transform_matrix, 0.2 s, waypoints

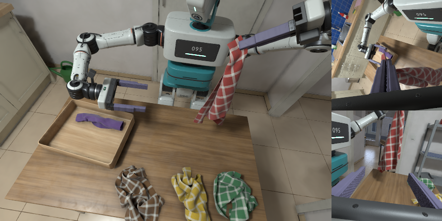R 430 -197 274, -14 98 -12, 99 14 0, 110. L 399 104 534, -16 -76 -62, -54 60 -59, 2. Base. Camera 869 -77 800, -59 -3 -80, -14 99 6
right matrix: -0.018 0.991 -0.136 0.430 0.121 0.137 0.983 -0.197 0.992 0.001 -0.122 0.274; gripper: 0.110
left matrix: -0.825 -0.541 -0.163 0.399 -0.242 0.598 -0.764 0.104 0.511 -0.591 -0.624 0.534; gripper: 0.002
base: 0.000 0.000 0.000

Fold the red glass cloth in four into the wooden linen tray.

right matrix: -0.029 0.982 -0.185 0.440 0.151 0.187 0.971 -0.196 0.988 0.000 -0.153 0.249; gripper: 0.105
left matrix: -0.848 -0.464 -0.255 0.394 -0.139 0.660 -0.739 0.094 0.511 -0.591 -0.624 0.536; gripper: 0.000
